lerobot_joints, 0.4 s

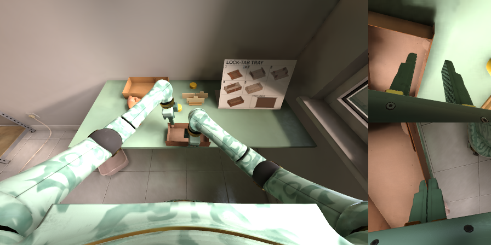R joints 33 8 -49 90 70 -120 2, 418 -35 807, 2 10 -99, -100 2 -1, 0. L joints 52 4 -44 62 76 -113 -17, 541 64 849, 0 -12 -99, 100 -1 0, 36. Torso joints 367. Base. Head 0 54. Camera 129 0 1393, 58 0 -81, 0 -100 0
{"right_j1.pos": 33.4, "right_j2.pos": 8.3, "right_j3.pos": -48.5, "right_j4.pos": 89.9, "right_j5.pos": 70.2, "right_j6.pos": -120.1, "right_j7.pos": 1.9, "right_grip.pos": 0, "left_j1.pos": 52.1, "left_j2.pos": 4.2, "left_j3.pos": -43.6, "left_j4.pos": 62.4, "left_j5.pos": 75.9, "left_j6.pos": -113.5, "left_j7.pos": -17.3, "left_grip.pos": 33, "t1.pos": 366.6, "forward.pos": 0.0, "left.pos": 0.0, "turn_left.pos": 0.0, "pan.pos": 0.0, "tilt.pos": 54.3}

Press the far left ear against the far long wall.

{"right_j1.pos": 33.5, "right_j2.pos": 8.2, "right_j3.pos": -48.5, "right_j4.pos": 89.8, "right_j5.pos": 70.4, "right_j6.pos": -120.2, "right_j7.pos": 2.0, "right_grip.pos": 24, "left_j1.pos": 50.4, "left_j2.pos": 10.8, "left_j3.pos": -40.3, "left_j4.pos": 74.1, "left_j5.pos": 85.2, "left_j6.pos": -122.7, "left_j7.pos": -11.4, "left_grip.pos": 33, "t1.pos": 366.6, "forward.pos": 0.0, "left.pos": 0.0, "turn_left.pos": 0.0, "pan.pos": 0.0, "tilt.pos": 54.3}
